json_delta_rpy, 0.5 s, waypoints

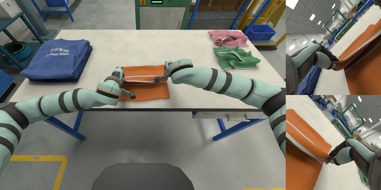R 577 -116 873, 21 0 -98, 98 -1 21, 1, tips 12 29 105, 16 42 105, 7 42 107. L 549 100 879, 46 -1 -89, -89 0 -46, 0, tips 12 -29 106, 18 -41 105, 3 -42 105. Base. Head 0 46. Camera 166 0 1307, 56 0 -83, 0 -100 0

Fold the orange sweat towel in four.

{"right": {"position": {"x": -28.0, "y": 0.0, "z": -30.0}, "rotation": {"roll": 0.0, "pitch": 0.1, "yaw": 0.0}, "grip": 0.00, "thumb": {"thumb_x": 2.5, "thumb_y": 23.6, "thumb_z": -9.2}, "index": {"index_x": -0.2, "index_y": -11.7, "index_z": -5.5}, "middle": {"middle_x": -2.5, "middle_y": -9.6, "middle_z": -5.2}}, "left": {"position": {"x": -32.0, "y": 0.0, "z": -34.0}, "rotation": {"roll": 0.3, "pitch": -2.1, "yaw": 0.0}, "grip": 0.01, "thumb": {"thumb_x": 3.0, "thumb_y": -24.8, "thumb_z": -10.1}, "index": {"index_x": -2.5, "index_y": 14.2, "index_z": -6.1}, "middle": {"middle_x": 0.5, "middle_y": 5.4, "middle_z": -2.8}}, "base": {"forward": 0.0, "left": 0.3, "turn_left": 0.0}, "head": {"pan": 0.0, "tilt": -0.1}}
